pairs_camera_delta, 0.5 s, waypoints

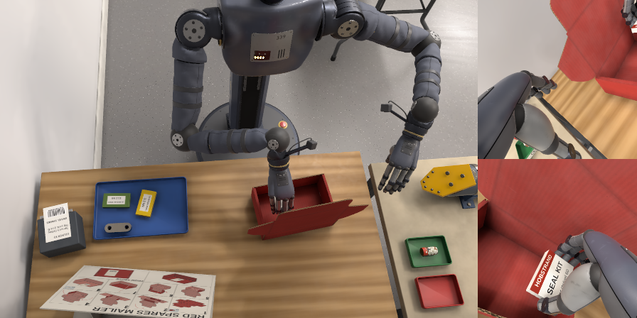R 141 123 1329, 0 46 89, 17 88 -45, 65, tips 15 3 125, 21 84 126, 4 83 125, -13 83 122, -27 90 109. L 452 45 1295, -15 61 78, 37 -70 62, 96, tips 15 12 123, 21 -106 124, 4 -106 125, -13 -106 122, -28 -104 102. Base. Camera 1383, 4 -41 -91

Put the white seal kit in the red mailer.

R: position x=+93 y=-3 z=+36 rotation rx=+4.0 ry=-1.9 rz=-1.3 grip=-15 thumb thumb_x=+0 thumb_y=+10 thumb_z=+0 index index_x=+0 index_y=-4 index_z=+0 middle middle_x=+0 middle_y=-5 middle_z=+0 ring ring_x=+0 ring_y=+0 ring_z=+0 little little_x=+0 little_y=+0 little_z=+0 | L: position x=+0 y=+0 z=+0 grip=-1 thumb thumb_x=+0 thumb_y=+0 thumb_z=+0 index index_x=+0 index_y=+0 index_z=+0 middle middle_x=+0 middle_y=+0 middle_z=+0 ring ring_x=+0 ring_y=+0 ring_z=+0 little little_x=+0 little_y=+0 little_z=+1 | base forward=+0 left=+0 turn_left=+0.0
